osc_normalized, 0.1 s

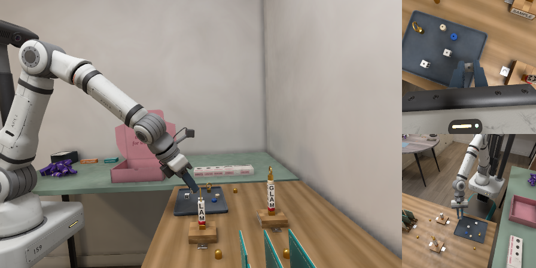R 643 69 86, 43 30 -85, 57 -82 0, 15. Camera 802 -620 329, -18 98 -11, 98 17 -6

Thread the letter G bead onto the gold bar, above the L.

[0.036, -0.092, 0.070, 0.001, 0.001, -0.098, 1.00]
